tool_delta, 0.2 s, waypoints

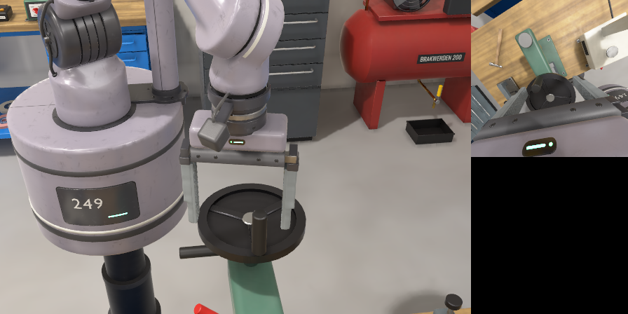R 3 462 523, 0 100 0, -99 0 11, 110. Camera 1883, 0 58 82, 100 1 0

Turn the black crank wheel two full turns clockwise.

R500501501500500501500
